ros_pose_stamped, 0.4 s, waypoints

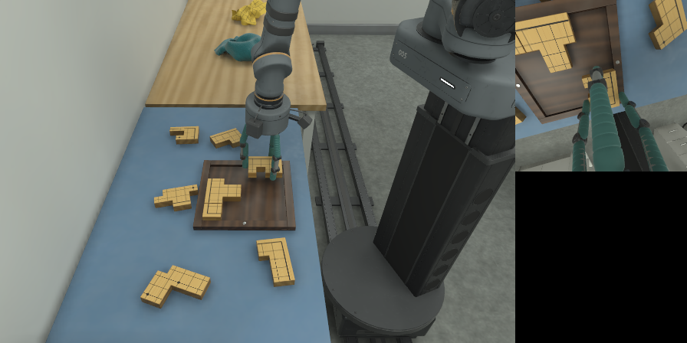R 425 -123 52, 1 -9 -100, 17 -98 9, 76. Base. Camera 713 562 694, -27 -69 -67, -93 37 1
pose: {position: {x: 0.4249, y: -0.1230, z: 0.0524}, orientation: {x: 0.995, y: 0.086, z: 0.001, w: 0.043}}
gripper: {position: 0.0765}
base: {forward: 0.0000, left: 0.0000, turn_left: 0.000}

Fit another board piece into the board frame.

pose: {position: {x: 0.4210, y: -0.1236, z: 0.0379}, orientation: {x: 0.995, y: 0.087, z: -0.003, w: 0.043}}
gripper: {position: 0.0680}
base: {forward: -0.0001, left: -0.0002, turn_left: 0.000}
